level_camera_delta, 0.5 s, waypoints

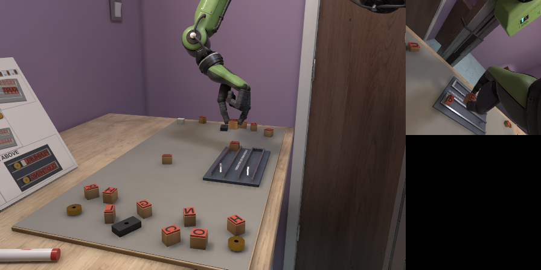R 79 210 833, -4 97 -24, 95 -4 -32, 9, tips 15 30 124, 15 63 125, 7 45 63, -10 43 56. Base. Camera 320, 0 29 96, 100 0 0

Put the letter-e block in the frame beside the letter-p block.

R500530500500500500491t502520494i503481493m500500500r500500500 B500500500
